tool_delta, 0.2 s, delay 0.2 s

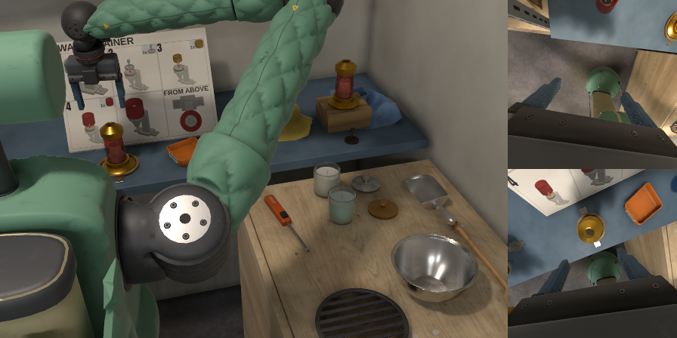R -386 618 1201, -1 100 9, 100 0 5, 87. L -679 529 991, 0 100 0, 99 0 10, 110. Base. Camera 829, -2 56 83, 100 4 0

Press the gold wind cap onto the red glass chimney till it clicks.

done
